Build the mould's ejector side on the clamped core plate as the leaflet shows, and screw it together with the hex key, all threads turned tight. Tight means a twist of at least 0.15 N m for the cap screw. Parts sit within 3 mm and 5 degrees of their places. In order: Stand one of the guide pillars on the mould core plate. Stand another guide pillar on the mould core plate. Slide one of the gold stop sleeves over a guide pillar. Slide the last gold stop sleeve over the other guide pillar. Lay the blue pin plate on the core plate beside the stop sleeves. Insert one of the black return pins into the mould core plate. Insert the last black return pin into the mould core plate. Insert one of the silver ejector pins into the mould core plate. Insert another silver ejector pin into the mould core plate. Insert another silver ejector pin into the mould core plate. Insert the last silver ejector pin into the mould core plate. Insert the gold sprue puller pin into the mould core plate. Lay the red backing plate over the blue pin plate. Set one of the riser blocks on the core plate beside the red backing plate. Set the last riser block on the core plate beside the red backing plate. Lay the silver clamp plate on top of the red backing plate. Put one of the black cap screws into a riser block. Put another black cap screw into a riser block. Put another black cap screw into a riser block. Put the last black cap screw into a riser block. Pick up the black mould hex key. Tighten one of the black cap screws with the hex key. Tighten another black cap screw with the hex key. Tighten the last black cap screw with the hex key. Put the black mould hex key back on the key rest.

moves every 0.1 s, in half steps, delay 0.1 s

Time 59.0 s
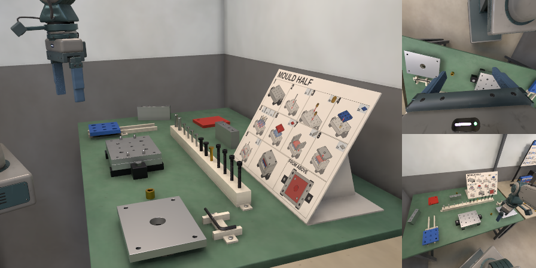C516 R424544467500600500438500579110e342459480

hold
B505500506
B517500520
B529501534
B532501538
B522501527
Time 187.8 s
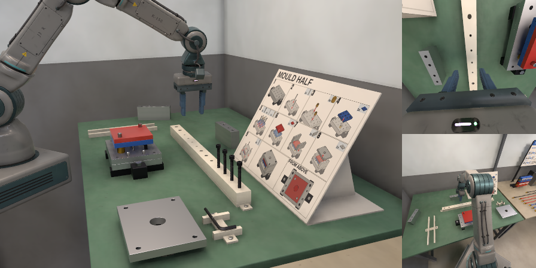C516 R494576551495599512406500466050e419480519

R592508554489500494500
R591510552489500494500
R582520548491498496500
R568532540491498496500
R544538525
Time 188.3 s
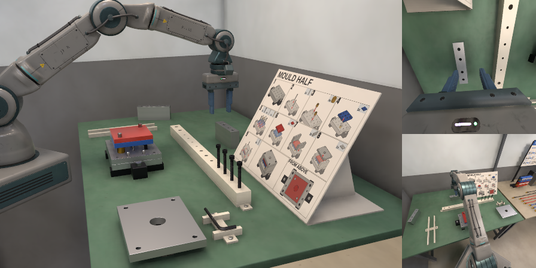C516 R517579564498600502406499466050e436500532

R521536512
R504522501
hold
hold
hold
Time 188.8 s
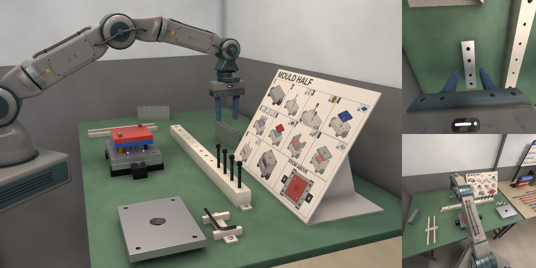C516 R521585566500600500406500466050e441510536

hold
R498512500
R498522498
R498530498
R498532498500502498500
R498530498
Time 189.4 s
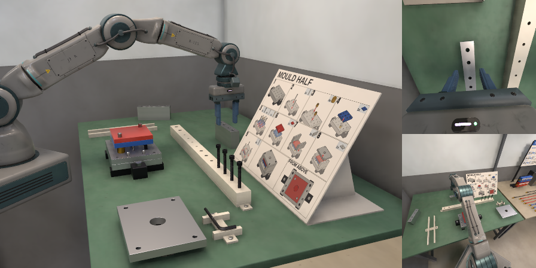C516 R521589566500600500406500466050e441510536

R498524498
R500514498
R500504500500500500465
hold
hold
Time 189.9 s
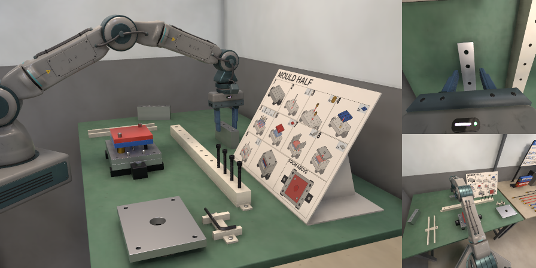C516 R520594566500600500406500466036e441511536

R500500500
R500496500
R500478500
R500454500
R500418500
R495392497500502500500
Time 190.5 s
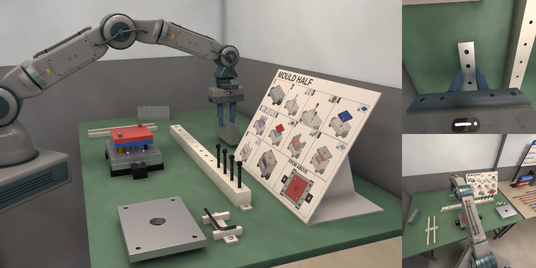C516 R520588566500600500406500466030e441510536

R495378495500504500500
R490378490500506500500
R484380485500512500500
R474384477500518500500
R461396463500526500500
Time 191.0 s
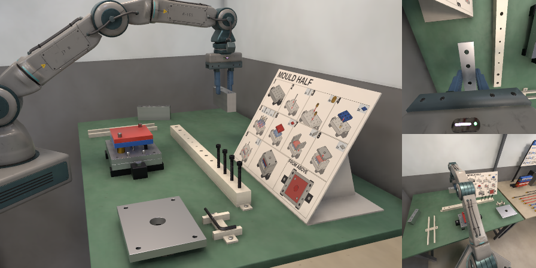C516 R518559563500600500404500473030e436501534

R446414450500534500500
R433444435500546500500
R421472427500552500500
R415490420500556500500
R413494419500558500500
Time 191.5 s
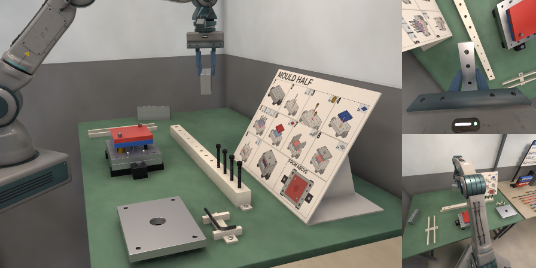C516 R501545549500600500400500510030e419481526

R413494419500560500500
R413494421500558502500
R413494421498558502500
R413494419498558502500
R413494419500558500500
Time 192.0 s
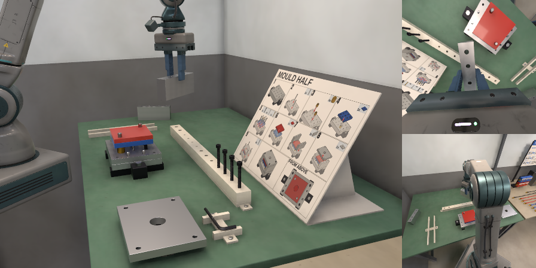C516 R479545528500600500419500559030e397466517

R415496420500558500500
R418512424500556500500
R425534430500550502500
R439566444500540502500
R456588458498528502500
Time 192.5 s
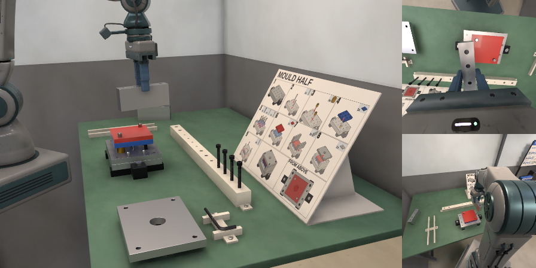C516 R458550509501600500456500590030e377460509

R474600477498518500500
R487598487500510500500
R492578493
R498552498
R500522500
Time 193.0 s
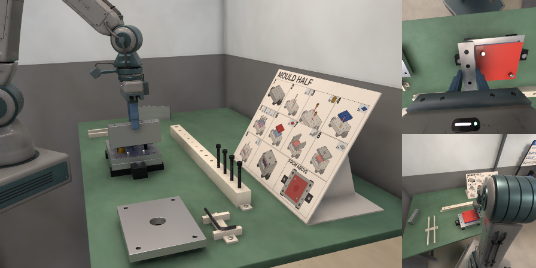C516 R453574504500600500467500595030e383462510

R498506500
hold
hold
hold
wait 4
R498500500498500500500
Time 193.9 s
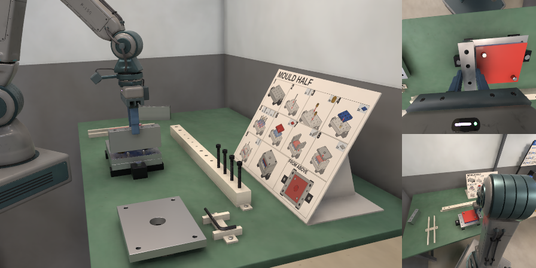C516 R453576504500600500467500594030e385462510

R498504502498502500500
R498506502
R498506500
R498506498
R498506500
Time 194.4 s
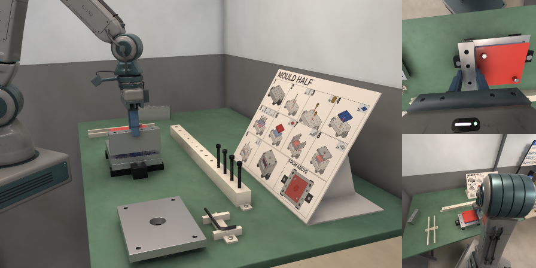C516 R453578505500600499468501595030e386462511

R500508500
R500510500
R500506500
hold
hold
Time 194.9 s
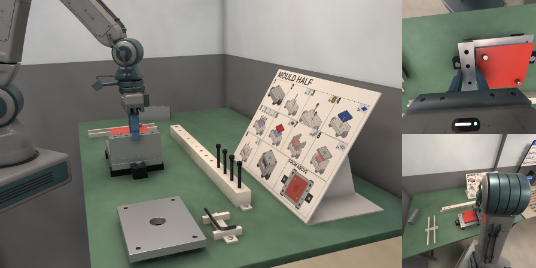C516 R453581505500600499468501595030e388463511

R498500498500500500512
hold
hold
hold
R500496502
R500478502
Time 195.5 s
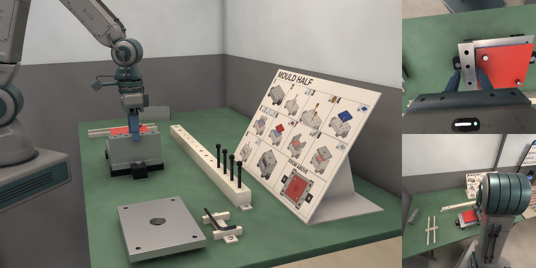C516 R452581504500600499468501595042e388463511

R501458504
R500432518
R498418539500502502500
R497430572500506502500
R497454597500510500504
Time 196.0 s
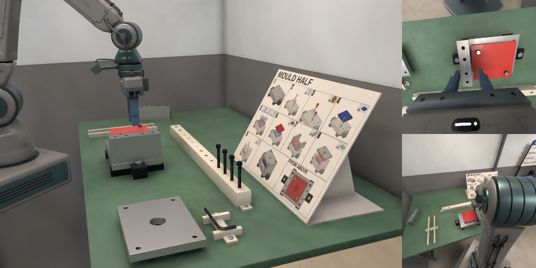C516 R452568508500600499469500595042e380461510

R496478611500510500500
R493492616500510500500
R493500618502510500500
R496502620502510500500
R496502620502510502500
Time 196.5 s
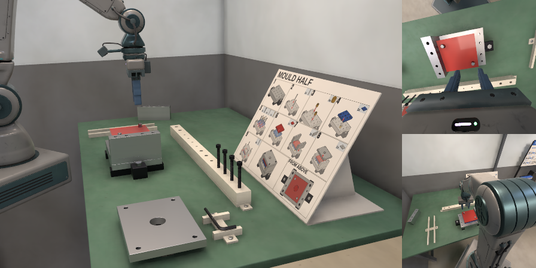C516 R451562536500600499477501597042e378461514

R495502618500510502504
R495500618500510500500
R495500618502510500500
R495500618502510500500
R495502618502510500500
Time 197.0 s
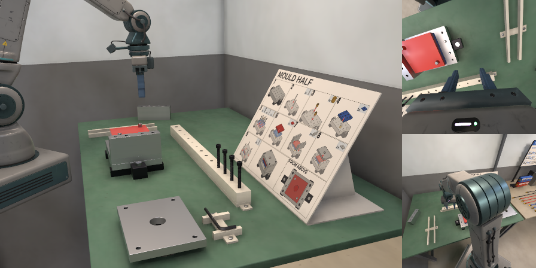C516 R450562566500600499486501599050e385464525

R493502618500510500500
R493500618500510500500
R495500618502510500500
R495502618502510500500
R495502616502510500500e529540565
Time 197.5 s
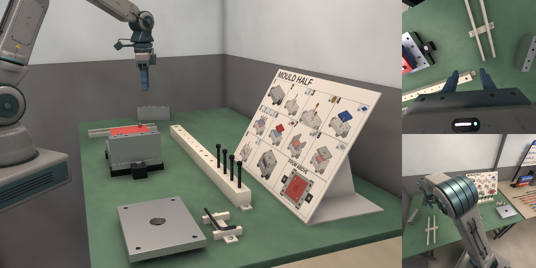C516 R449562597500600499496501600050e392470540

R495502618500510500500
R495500618500510500500
R495502618502510500500
R495504616502510500500
R496508613502510500500
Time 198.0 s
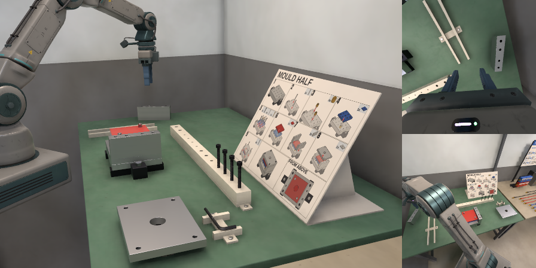C516 R448562627500600499505501600050e398483559

R495530608502508500500
R496556595502508498500
R498582566
R498594539500504500500
R500580516
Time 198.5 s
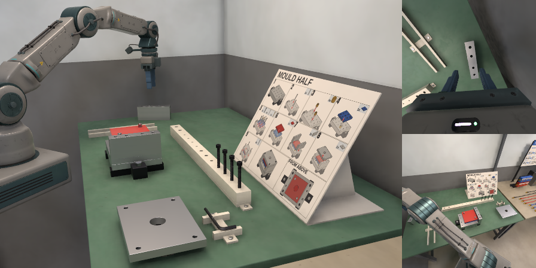C516 R447573652500600499512501599050e402505578

R501556506
R500528500
hold
hold
hold
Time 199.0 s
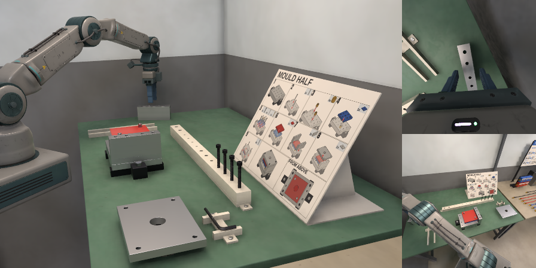C516 R447586655500600499513501599050e403511581

hold
R505516497500490500500
R509532496502480500500
R507540496500484500500
R503534497
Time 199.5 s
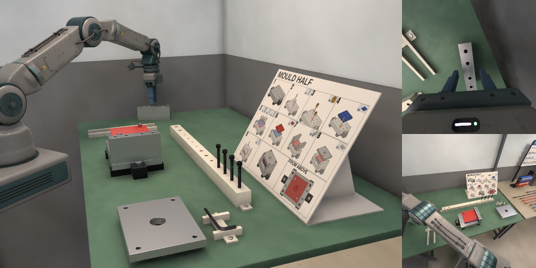C516 R448589654500600500506500600050e404512581

R500522498
hold
hold
hold
R500500500500500500465
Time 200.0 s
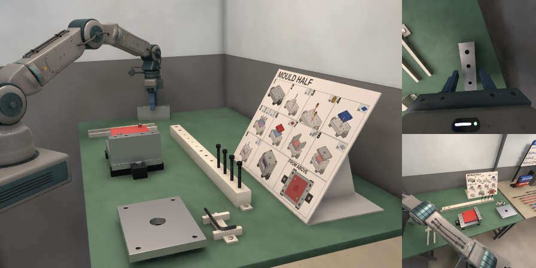C516 R448593654500600500504500600050e404513581

hold
hold
hold
R500488500
R500470500
R501438496
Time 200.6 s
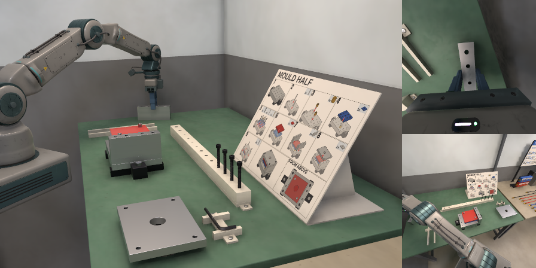C516 R448593654500600499504501600030e404513581

R499408488502498500500
R499390476
R496392456500496500500
R495412431500494500500
R494442407500490500500
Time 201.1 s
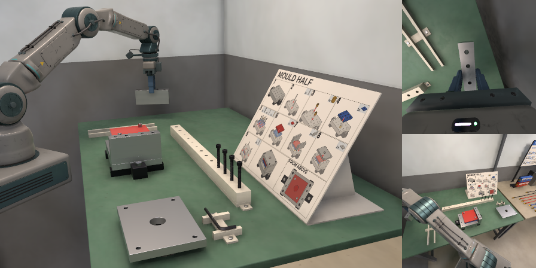C516 R448573649500600500502500600030e402502575

R493468391500490500500
R493484385500490500500
R491492385500490500500
R491494385498490500500
R491494385498490500500
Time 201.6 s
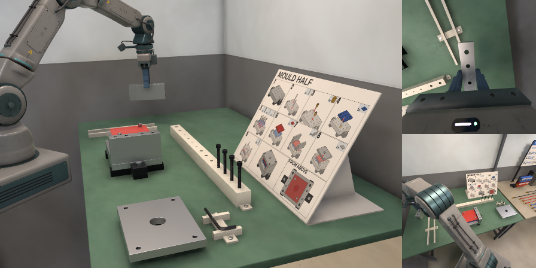C516 R446565622500600501493499600030e396480555

R491494385500490500500
R491494383500488500500
R491494383498488500500
R493496385498490500500
R494496387500490500500
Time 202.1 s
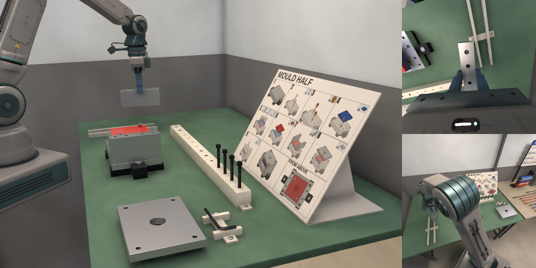C516 R443565593500600500483500599030e388468536

R491494385500490500500
R491494385498490500500
R491496385498490500500
R492500387500490500500
R493512393500490500500
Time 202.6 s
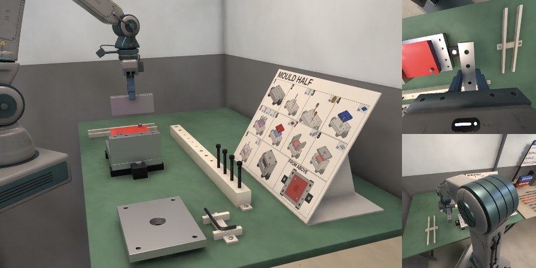C516 R441565563500600500474500597030e379462521

R494532407498490500500
R496544433498494500500
R497544466
R497532488
hold
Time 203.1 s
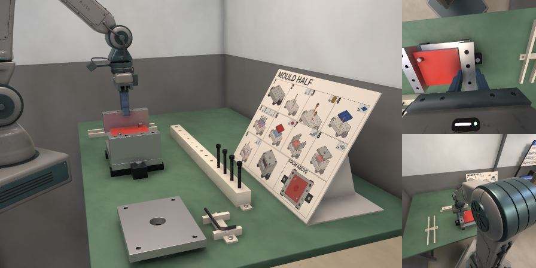C516 R439574543500600500468500595030e377461515

hold
R500494500
hold
hold
hold
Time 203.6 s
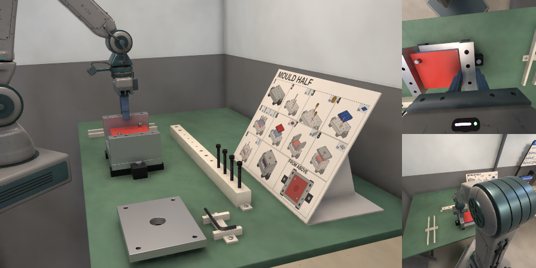C516 R439576543500600500468500595030e378461516

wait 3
R502502498
R503506495498500502500
R503506495
R502504498
R498504500
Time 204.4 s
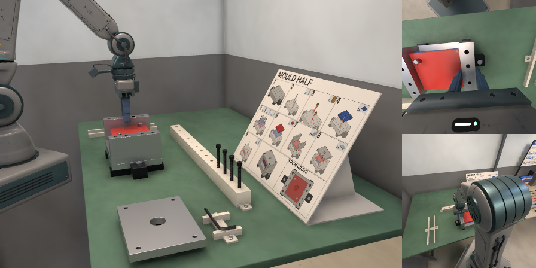C516 R440578542499600499468500595030e380461517

R498506500
R498510500
R500512498
hold
hold
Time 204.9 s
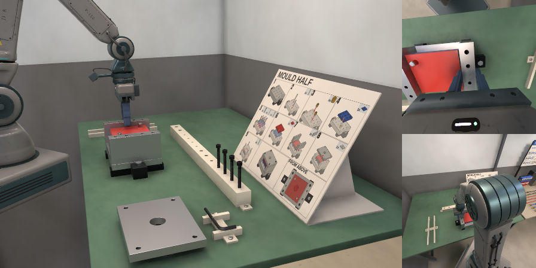C516 R440581542499600499468500595030e382462518

hold
R500502500500500500510
hold
hold
hold
R498490500
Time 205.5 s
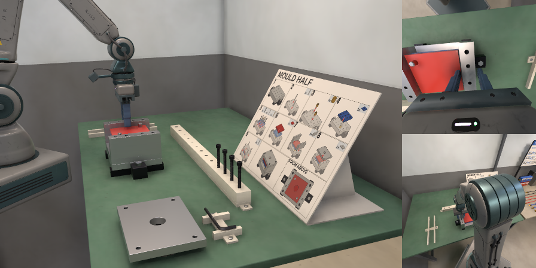C516 R440581542499600499468500595040e382462519

R500470498
R506454480500500500508
R514450454
R525460425500500500509
R530476405
